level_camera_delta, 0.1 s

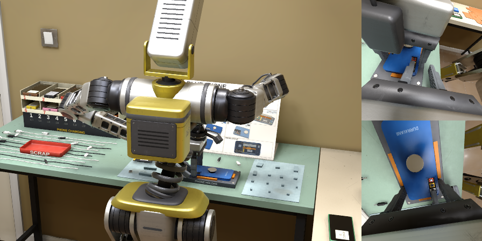R 70 835 1782, 0 100 1, -27 0 -96, 81. L 38 831 1740, 81 54 -22, -28 3 -96, 36. Base. Camera 871, 0 34 94, 100 -1 0

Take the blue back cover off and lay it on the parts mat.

R500494501499500500489 L497513500498500505500 B500500500
